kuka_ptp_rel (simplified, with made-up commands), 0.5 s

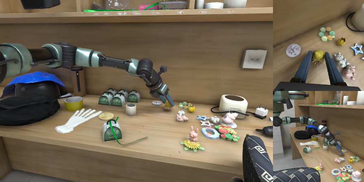R joints -51 90 100 89 -54 -54 119, 684 79 43, 66 9 -74, 14 -99 0, 38. Torso joints 410. Camera 171 -422 330, 52 79 -31, 84 -55 1

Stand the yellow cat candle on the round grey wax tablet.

PTP_REL {A1 -3.91, A2 0.68, A3 -0.60, A4 -8.10, A5 -6.22, A6 3.71, A7 9.03}
GRIP(34.8)
